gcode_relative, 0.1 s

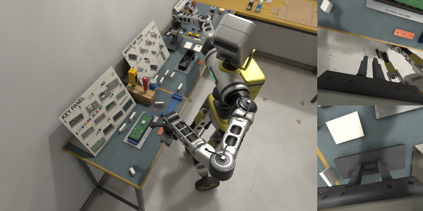R 117 -757 894, 0 0 -100, 57 82 0, 43. L 360 200 972, -1 0 -100, -59 -81 0, 15. Base. Camera 519 721 1960, -12 -61 -78, -99 16 2

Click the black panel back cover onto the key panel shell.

T1 G91 G1 X0.3 Y0.4 Z12.5 A0.0 B0.0 C0.0 S33.0
